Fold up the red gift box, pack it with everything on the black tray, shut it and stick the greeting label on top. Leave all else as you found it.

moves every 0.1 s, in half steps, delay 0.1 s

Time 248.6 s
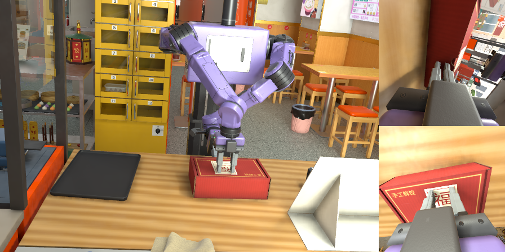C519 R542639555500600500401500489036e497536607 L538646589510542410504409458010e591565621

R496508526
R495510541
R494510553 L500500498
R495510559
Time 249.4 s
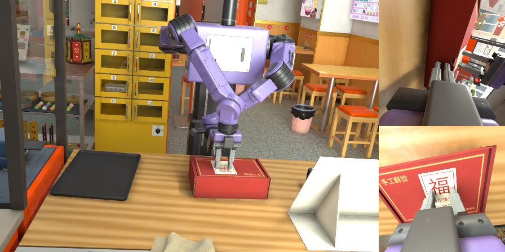C519 R540639566500600498401500489036e496526609 L538646589510542410504409458010e591565621

R495508557
R495508555
R495508539
hold
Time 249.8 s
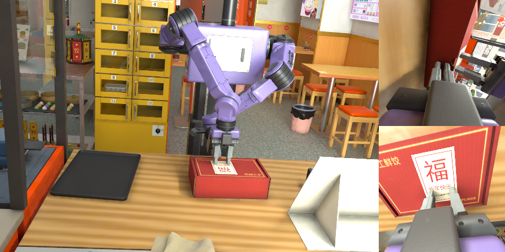C519 R539639575500600498401500489036e496521611 L538646589510542410504409458010e591565621

hold
hold
hold
hold
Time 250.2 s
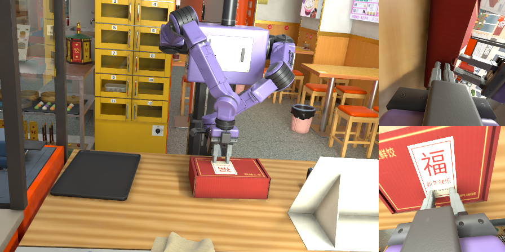C519 R539639577500600499401500489036e496521611 L538646589510542410505409458010e591565621

R496476502504500500540 L504494524500500500540
R490444503504500500540 L512486549500500500540e502492498
R470416497502502500540 L535464561500500500540e521476490
R450410498 L559442557500500500540e539456485
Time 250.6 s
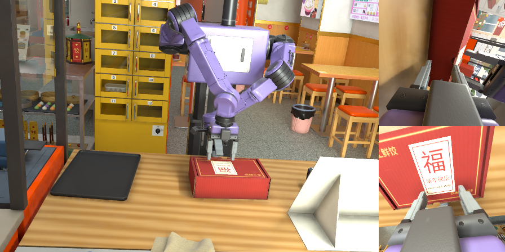C519 R538632577500600500401500489094e493516613 L540644595509543410505410458065e592563621

R432414498 L578426548500500500529
R425416494e420444529 L586420541
R421418495e419450533 L588420539e535406489
R419418495e419454539 L583424537
